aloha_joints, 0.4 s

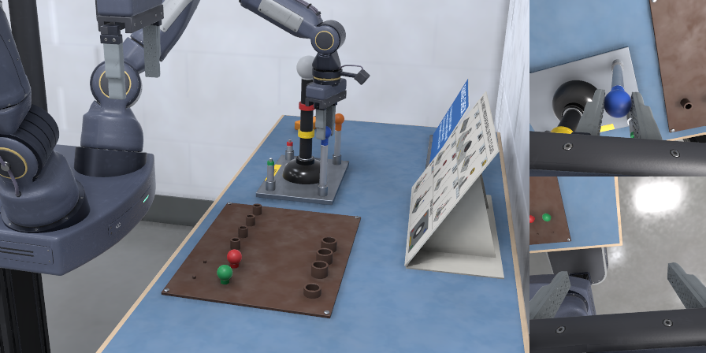R joints -6 2 -11 70 -20 106 -11, 366 -375 1229, 0 0 -100, 0 -100 0, 110. L joints 21 33 13 83 -30 64 -16, 517 341 934, 0 0 -100, -34 -94 0, 28. Torso joints 500. Base. Camera 774 -1291 1482, -22 90 -37, 97 24 1
[0.362, 0.583, 0.235, 1.448, -0.532, 1.116, -0.283, 0.26, -0.101, 0.027, -0.192, 1.223, -0.357, 1.842, -0.197, 1.00, 0.500, 0.000, 0.000, 0.000]

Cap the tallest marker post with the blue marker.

[0.363, 0.590, 0.232, 1.455, -0.535, 1.103, -0.280, 0.47, -0.101, 0.027, -0.192, 1.223, -0.357, 1.842, -0.197, 1.00, 0.500, 0.000, 0.000, 0.000]
